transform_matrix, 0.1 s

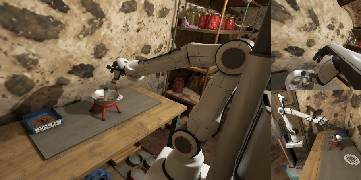R 600 -179 321, 61 -21 -77, 45 -70 55, 61, tips 21 25 176, 34 107 178, 9 108 178, -14 57 94, -31 55 85. Base. Camera -15 600 662, 46 -80 -39, -85 -53 8
matrix: 0.653 0.452 0.607 0.600 0.681 -0.702 -0.210 -0.179 0.331 0.551 -0.766 0.321; gripper: 0.061; thumb: 0.021 0.025 0.176; index: 0.034 0.107 0.178; middle: 0.009 0.108 0.178; ring: -0.014 0.057 0.094; little: -0.031 0.055 0.085
base: 0.000 0.000 0.000

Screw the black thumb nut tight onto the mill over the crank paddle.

matrix: 0.655 0.452 0.606 0.600 0.680 -0.703 -0.210 -0.180 0.331 0.549 -0.767 0.321; thumb: 0.020 0.025 0.176; little: -0.030 0.055 0.085
